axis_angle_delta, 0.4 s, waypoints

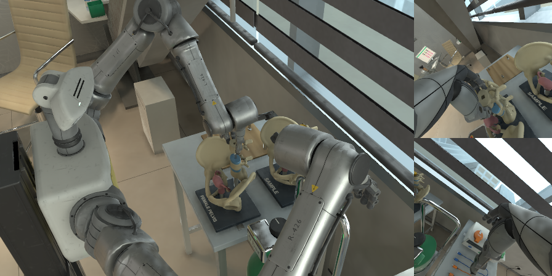R 530 -418 464, 0 0 -100, 100 0 0, 104, tips 9 -10 133, 25 112 135, 7 113 135, -11 113 131. L 520 59 263, 3 0 -100, -3 -100 0, 40, tips 14 -23 134, 26 -78 135, 6 -79 135, -11 -46 60. Base. Camera 120 -849 1117, 25 73 -64, 93 -37 -7

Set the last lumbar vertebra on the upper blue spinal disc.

right position: 0.0 0.0 0.0
left position: 0.0 0.0 -0.2; rotation: -0.65 -0.48 -0.59 0.1; gripper: 2.5; thumb: -0.2 -1.6 -0.3; index: -0.1 0.9 -0.2; middle: 0.0 0.8 -0.2; ring: 0.0 0.1 0.0
base: 0.0 0.0 0.0
